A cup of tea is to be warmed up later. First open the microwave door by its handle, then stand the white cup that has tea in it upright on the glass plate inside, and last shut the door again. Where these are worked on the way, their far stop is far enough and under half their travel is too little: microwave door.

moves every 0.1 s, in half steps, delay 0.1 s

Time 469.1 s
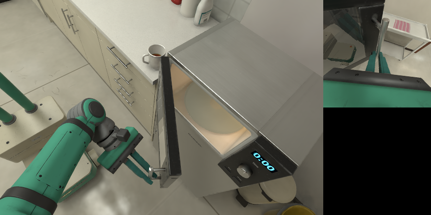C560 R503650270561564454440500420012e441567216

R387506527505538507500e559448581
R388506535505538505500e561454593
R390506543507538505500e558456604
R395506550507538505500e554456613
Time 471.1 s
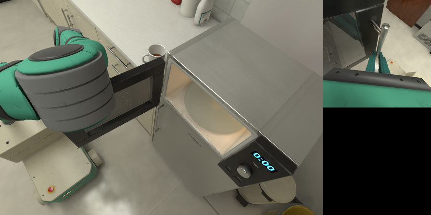C560 R432651315493572431401500510023e473554287

hold
R498496502
R500482514
R503466532
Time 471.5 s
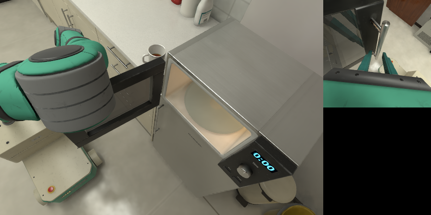C560 R432651316493573432401500511040e473554287

R506448550500498500500
R511442563498494500500
R519454574496482503500
R527472577492472503500
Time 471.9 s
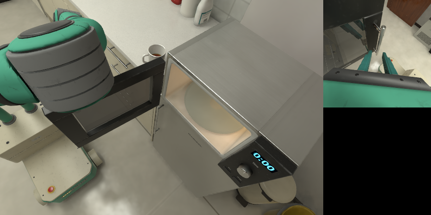C560 R433641326494573432400500509040e472548294

R532488572492466503500
R535502565494462501500e484488584
R540510558498462498500e477474579
R540510556500462498500e482486562
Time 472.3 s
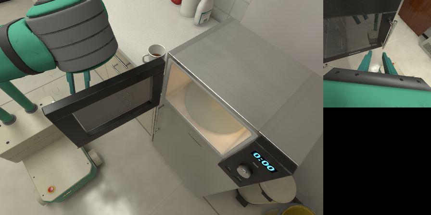C560 R440638342509570429401498485040e470547312

R542514554500462498500e490504546
R542516554502462498500
R543518551504462497500
R543518549504462497517
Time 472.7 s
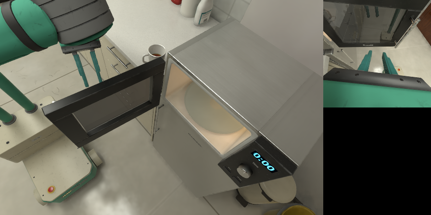C560 R449640354530569434409498458040e468547324

R541518550502464498500
R539516552502464498527
R537516552502462498500
R537516552502462498513
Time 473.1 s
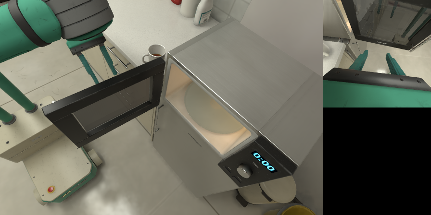C560 R459644365547569445424500435071e466549329

R535514553500462498500
R533510553498462498514
R531508553497462496500
R533504551497462494514
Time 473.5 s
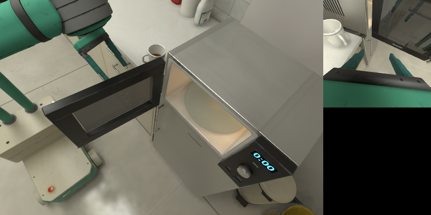C560 R467647376562568460446500416098e465549333

R533498553497464492500
R535492553496464490510
R539484552496464489500
R539478552498466486500
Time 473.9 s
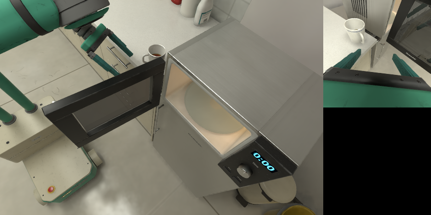C560 R475647388574563477471499404122e463547336

R539476552499468484500e496488499
R537474549502470486500e508504486
R531476537502476487500e509506484
R521482527502484489500
